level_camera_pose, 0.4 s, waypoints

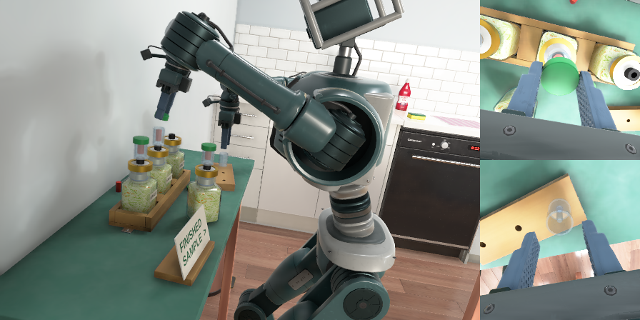R -8 377 1326, 1 100 0, 15 0 99, 46. L -182 229 1032, -25 97 3, 14 1 99, 37. Base. Camera 485, 4 31 95, 99 -11 0
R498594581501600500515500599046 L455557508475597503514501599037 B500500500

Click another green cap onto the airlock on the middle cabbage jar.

L454559508475597503514501599027
